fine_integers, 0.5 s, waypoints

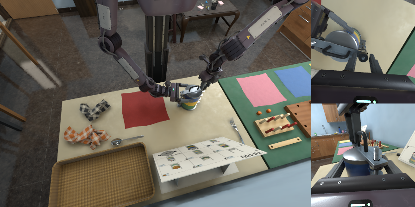R 331 103 120, 33 95 0, 95 -33 0, 96. L 332 177 173, 0 0 -100, -22 98 0, 33. Base. Camera 762 -223 844, -49 13 -86, 24 97 1
33106,10347,12026,-14479,-10321,-14509,9553,33203,17727,17308,3474,-31194,25,3324,0,0,0

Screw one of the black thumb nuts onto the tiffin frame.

33157,10413,12064,-14542,-10320,-14557,9060,33161,17692,17263,18868,-25120,-17,3324,7,7,-1
